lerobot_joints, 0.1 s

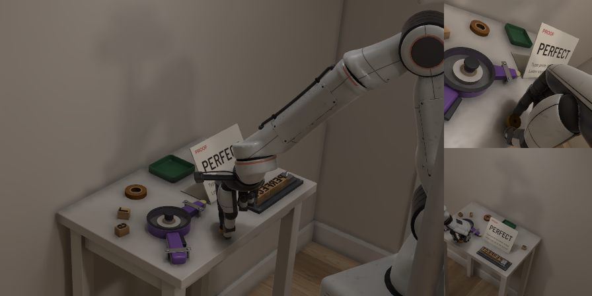R joints -46 8 131 -70 46 100, 461 252 23, -1 1 -100, 94 -35 -1, 8, tips 22 45 176, 22 88 177, 9 61 100, -14 57 90, -30 56 80. Torso joints 418. Camera -776 1040 993, 76 -47 -46, -50 -87 6
{"j1.pos": -45.6, "j2.pos": 8.3, "j3.pos": 131.3, "j4.pos": -70.3, "j5.pos": 46.0, "j6.pos": 100.4, "grip.pos": 6, "thumb_x.pos": 21.5, "thumb_y.pos": 44.7, "thumb_z.pos": 175.8, "index_x.pos": 22.2, "index_y.pos": 87.6, "index_z.pos": 177.3, "middle_x.pos": 9.1, "middle_y.pos": 61.1, "middle_z.pos": 100.5, "ring_x.pos": -13.9, "ring_y.pos": 56.9, "ring_z.pos": 89.6, "little_x.pos": -29.8, "little_y.pos": 56.3, "little_z.pos": 80.5, "t1.pos": 418.3}

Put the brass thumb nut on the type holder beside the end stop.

{"j1.pos": -45.6, "j2.pos": 8.4, "j3.pos": 131.3, "j4.pos": -70.3, "j5.pos": 46.0, "j6.pos": 100.4, "grip.pos": 0, "thumb_x.pos": 22.5, "thumb_y.pos": 59.7, "thumb_z.pos": 171.8, "index_x.pos": 24.2, "index_y.pos": 73.6, "index_z.pos": 173.4, "middle_x.pos": 9.1, "middle_y.pos": 61.1, "middle_z.pos": 95.5, "ring_x.pos": -13.8, "ring_y.pos": 56.9, "ring_z.pos": 85.6, "little_x.pos": -28.9, "little_y.pos": 57.1, "little_z.pos": 77.6, "t1.pos": 418.3}
